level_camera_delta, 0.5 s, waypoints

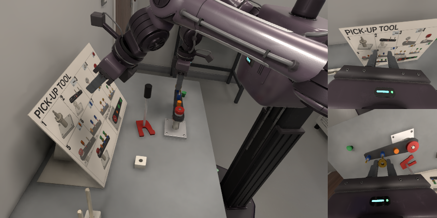R 125 431 716, 0 100 0, -22 0 -97, 24. L -133 302 454, -59 79 14, 24 0 97, 30. Base. Camera 584, 9 62 78, 99 -14 0

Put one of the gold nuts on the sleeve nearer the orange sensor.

R509501497500500500476 L500500500500500500500 B500500500
